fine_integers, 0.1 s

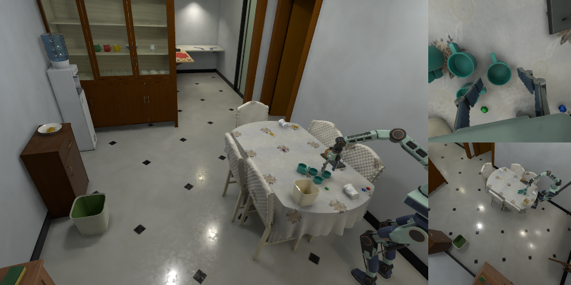R 602 248 841, -1 1 -100, -21 -98 -1, 94. Base. Camera -237 1845 2031, 73 -41 -55, -45 -89 6
60238,24773,84145,-31128,3377,114,9409,0,0,0

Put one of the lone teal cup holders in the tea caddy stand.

60258,24913,82045,-31196,2697,118,9411,-17,20,0
